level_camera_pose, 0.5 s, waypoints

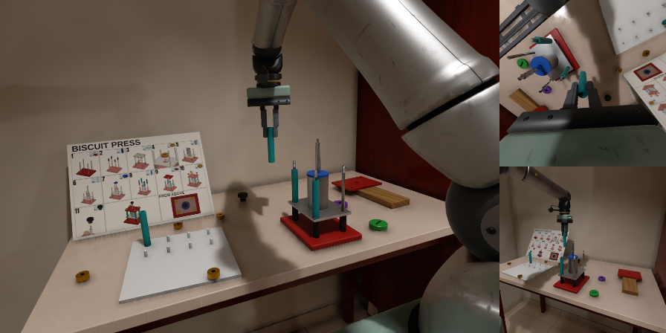R 50 106 786, 0 100 0, -99 0 12, 17. Base. Camera 387, -1 24 97, 100 6 0
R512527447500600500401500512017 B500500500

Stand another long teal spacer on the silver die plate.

R546521454500600500400500504000
